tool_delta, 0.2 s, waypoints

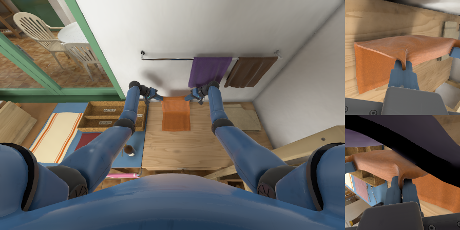R 111 708 590, -68 72 15, 73 66 15, 7. L -90 708 590, 68 72 15, 73 -66 -16, 3. Base. Head 0 58. Camera 1729, 0 85 53, 100 0 0

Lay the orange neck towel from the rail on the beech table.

R505506501498500501498 L505495500502500499497 B500500500
